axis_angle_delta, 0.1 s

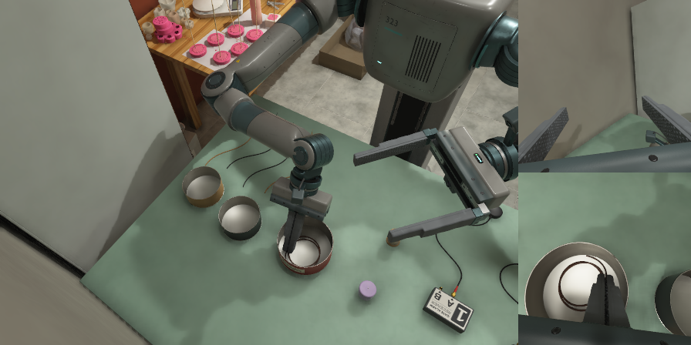R 662 36 917, 48 12 -87, 24 -97 0, 2. L 618 187 1268, 81 -59 -7, -59 -81 2, 128. Camera 929 278 1783, -37 -42 -83, -65 75 -9

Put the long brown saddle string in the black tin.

right position: -0.3 0.5 1.9; rotation: 0.74 -0.68 0.03 0.1; gripper: 0.0
left position: 0.0 0.0 0.0; rotation: 0.70 -0.71 -0.08 0.1
